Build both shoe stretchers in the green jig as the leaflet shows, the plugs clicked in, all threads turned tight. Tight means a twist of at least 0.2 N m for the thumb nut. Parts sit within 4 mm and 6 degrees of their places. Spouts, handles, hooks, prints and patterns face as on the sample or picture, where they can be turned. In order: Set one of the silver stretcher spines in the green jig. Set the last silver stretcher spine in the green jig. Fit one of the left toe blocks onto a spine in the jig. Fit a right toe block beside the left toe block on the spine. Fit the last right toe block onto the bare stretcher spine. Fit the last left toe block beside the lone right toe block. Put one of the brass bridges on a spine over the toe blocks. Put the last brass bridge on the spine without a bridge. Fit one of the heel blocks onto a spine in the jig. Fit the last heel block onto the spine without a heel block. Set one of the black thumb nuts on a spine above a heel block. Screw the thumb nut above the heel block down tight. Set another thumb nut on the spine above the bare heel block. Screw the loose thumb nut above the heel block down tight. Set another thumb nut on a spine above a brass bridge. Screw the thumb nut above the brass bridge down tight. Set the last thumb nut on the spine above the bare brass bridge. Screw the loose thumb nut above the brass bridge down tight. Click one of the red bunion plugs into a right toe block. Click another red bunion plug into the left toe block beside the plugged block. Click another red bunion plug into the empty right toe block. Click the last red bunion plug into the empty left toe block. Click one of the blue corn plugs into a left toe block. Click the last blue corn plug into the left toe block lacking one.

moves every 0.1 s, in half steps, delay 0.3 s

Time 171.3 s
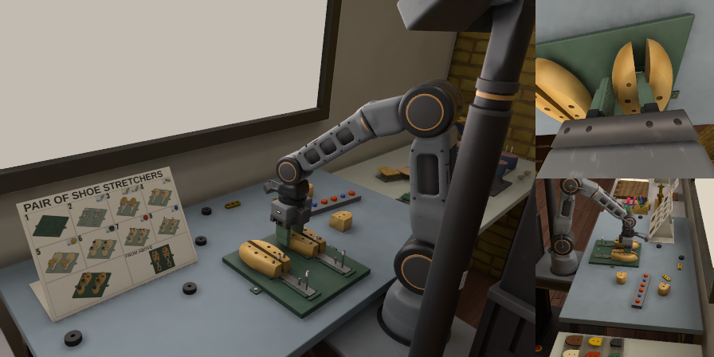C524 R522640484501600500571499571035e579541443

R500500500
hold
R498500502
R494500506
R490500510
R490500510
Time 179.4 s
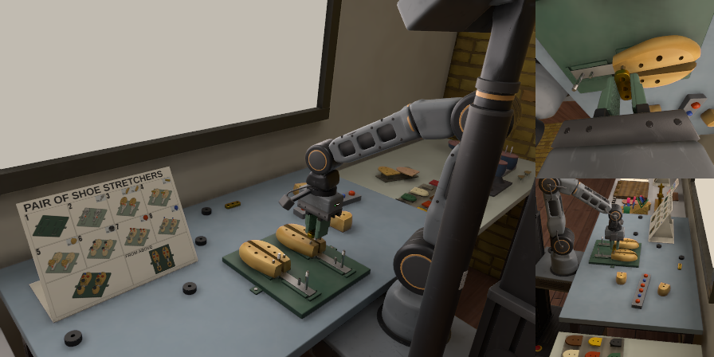C524 R538630475500600499431501573020e597540430

R500506500
R500506500
R500504500
hold
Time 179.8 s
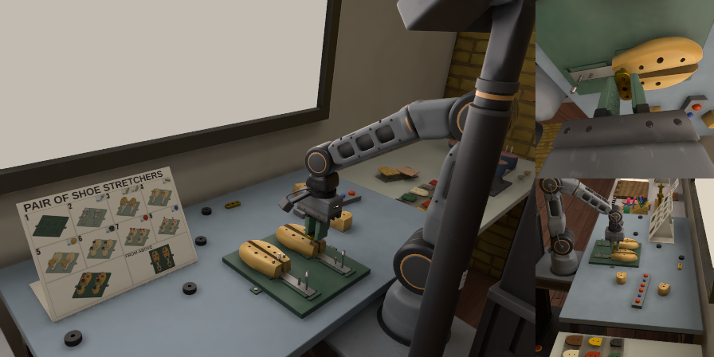C524 R538631475500600499431500573020e597540430

hold
hold
R500506500
R500512500
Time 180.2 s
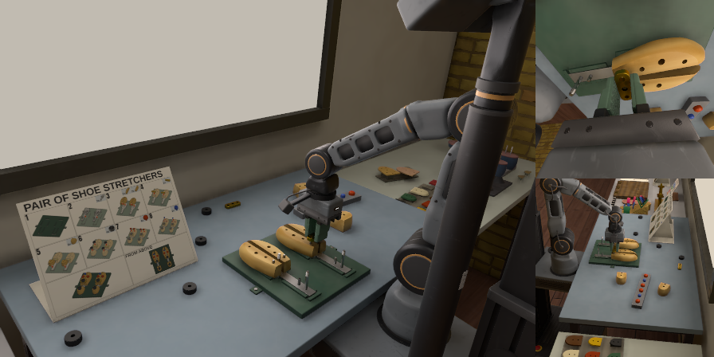C524 R538632475500600499431500573020e597540431

R500514500
R500512500
R500508500
hold
hold
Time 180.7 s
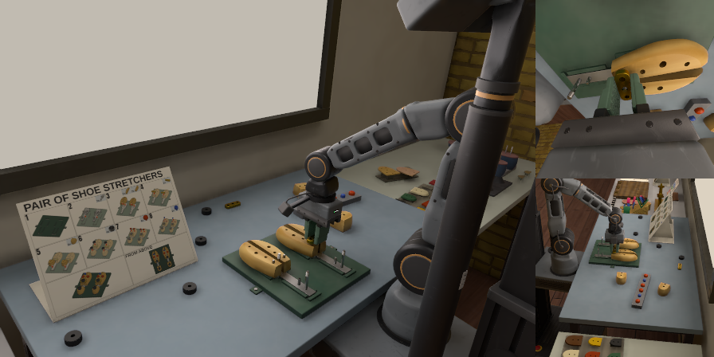C524 R538634475500600499431500573020e596540431

R500502500500500500510
hold
hold
hold
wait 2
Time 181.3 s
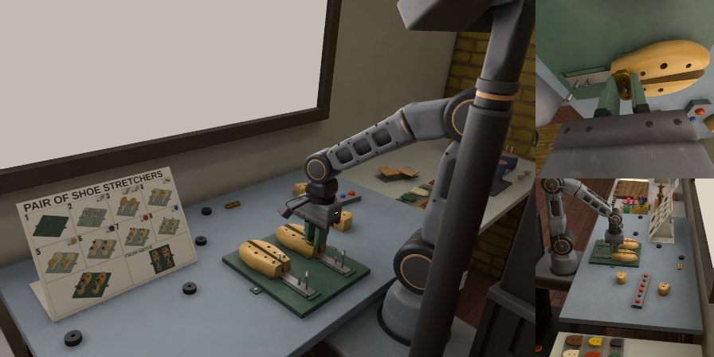C524 R538635475500600500431500573020e595540432

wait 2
R500486500500500500540
R500472500500500500540
R494462508500506500540
R483462520500516500540
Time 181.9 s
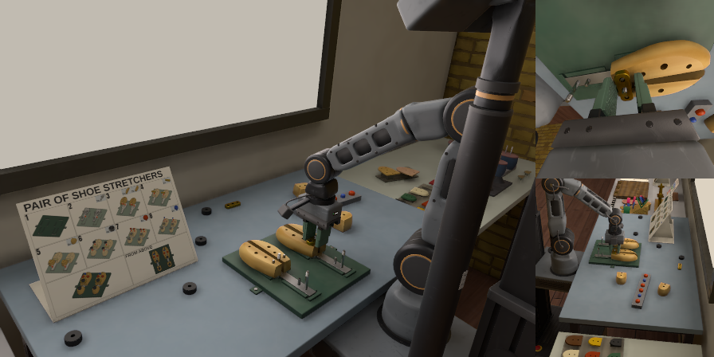C524 R538635475500600500431500573030e595540432

R461476547500536500534
R442492570500554500500
R426502592500568498500
R417500598500574500500
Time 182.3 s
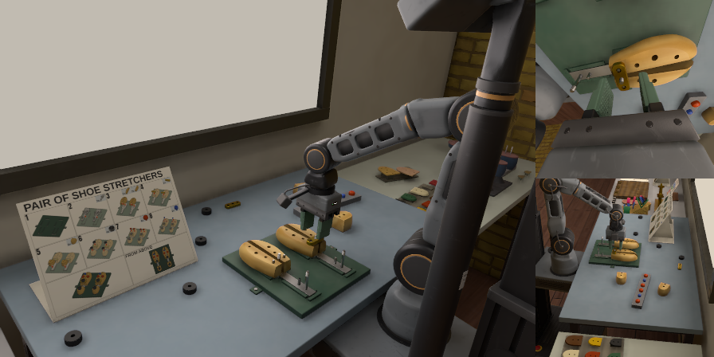C524 R536628477500600500435500576047e596540431

R413500602500576500500
R413500604500576500500
R413500606502576500500
R413502606502576502500
